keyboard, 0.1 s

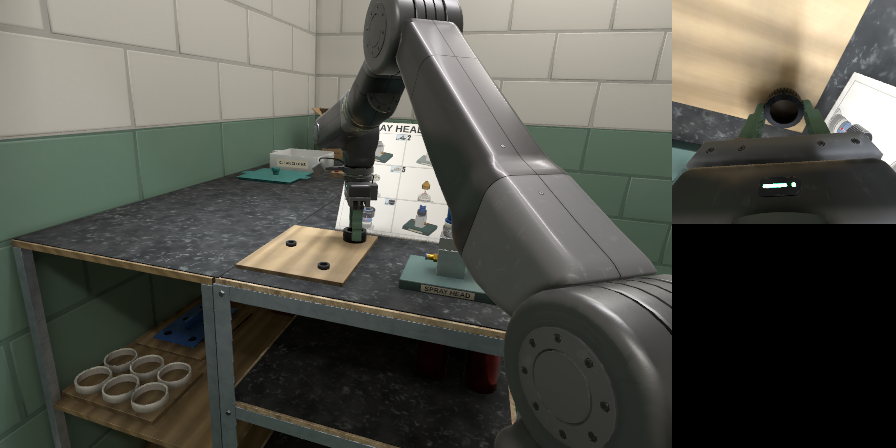R 54 297 906, 0 100 0, -7 0 100, 52. Base. Camera 1237, 1 30 96, 100 -3 0

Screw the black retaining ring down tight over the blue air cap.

> a1 r10 x8
